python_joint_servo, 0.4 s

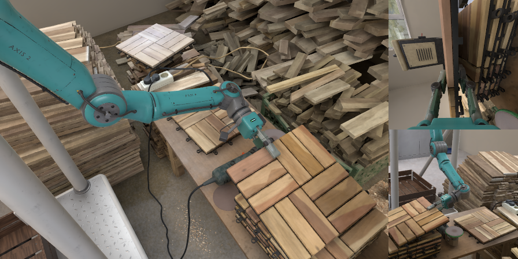R joints 6 20 54 -74 -80 15, 851 -275 192, -1 -95 -32, 0 32 -95, 27. Camera 424 -606 882, 32 59 -74, 84 -54 -7
arm.servo_j([0.098, 0.344, 0.935, -1.284, -1.402, 0.253])
arm.gripper.move(0.027)

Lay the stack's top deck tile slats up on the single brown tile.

arm.servo_j([0.095, 0.288, 1.219, -1.227, -1.462, 0.028])
arm.gripper.move(0.000)
